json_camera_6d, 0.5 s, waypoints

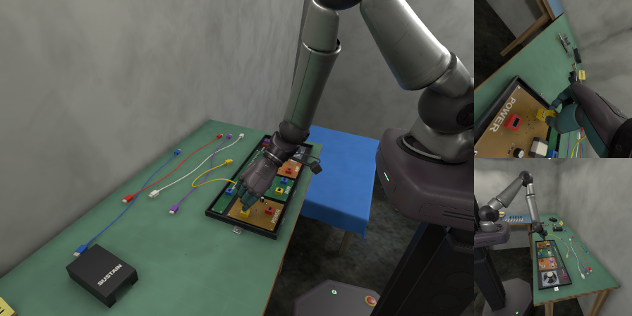R 27 128 746, -39 70 60, -47 41 -78, 3, tips 14 33 125, 16 57 126, 7 45 64, -10 43 57, -22 42 52. Base. Camera 557, 4 -85 -53
{"arm": {"position": [0.027, 0.128, 0.746], "rotation": [0.793, 0.585, -0.169, -0.471, 0.413, -0.779], "gripper": 0.003, "thumb": [0.014, 0.033, 0.125], "index": [0.016, 0.057, 0.126], "middle": [0.007, 0.045, 0.064], "ring": [-0.010, 0.043, 0.057], "little": [-0.022, 0.042, 0.052]}, "base": [0.000, 0.000, 0.000]}

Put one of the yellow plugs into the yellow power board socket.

{"arm": {"position": [0.025, 0.134, 0.750], "rotation": [0.788, 0.590, -0.176, -0.487, 0.423, -0.764], "gripper": 0.000, "thumb": [0.020, 0.072, 0.105], "index": [0.023, 0.021, 0.104], "middle": [0.007, 0.045, 0.063], "ring": [-0.010, 0.043, 0.056], "little": [-0.021, 0.042, 0.051]}, "base": [0.000, 0.000, 0.000]}
